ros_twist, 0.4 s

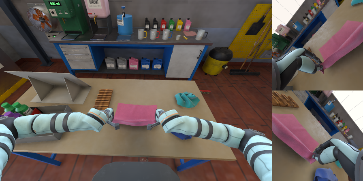R 363 -120 963, -1 0 -100, 100 -2 -1, 0, tips 16 39 102, 19 47 105, 7 42 103. L 368 140 965, -1 0 -100, -100 2 1, 0, tips 14 -37 103, 18 -48 105, 2 -41 103. Base. Head 0 45. Camera 87 0 1499, 69 0 -73, 0 -100 0

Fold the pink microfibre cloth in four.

right_twist: {linear: {x: 0.010, y: -0.004, z: 0.003}, angular: {x: 0.00, y: 0.00, z: 0.00}}
right_gripper: {position: 0.000}
right_thumb: {thumb_x: 0.000, thumb_y: 0.000, thumb_z: 0.000}
right_index: {index_x: 0.000, index_y: 0.000, index_z: 0.000}
right_middle: {middle_x: 0.000, middle_y: 0.000, middle_z: 0.000}
left_twist: {linear: {x: 0.010, y: -0.003, z: 0.001}, angular: {x: 0.00, y: 0.00, z: 0.00}}
left_gripper: {position: 0.000}
left_thumb: {thumb_x: 0.000, thumb_y: 0.000, thumb_z: 0.000}
left_index: {index_x: 0.000, index_y: 0.000, index_z: 0.000}
left_middle: {middle_x: 0.000, middle_y: 0.000, middle_z: 0.000}
cmd_vel: {linear: {x: 0.000, y: 0.000}, angular: {z: 0.000}}
head: {pan: 0.00, tilt: 0.00}
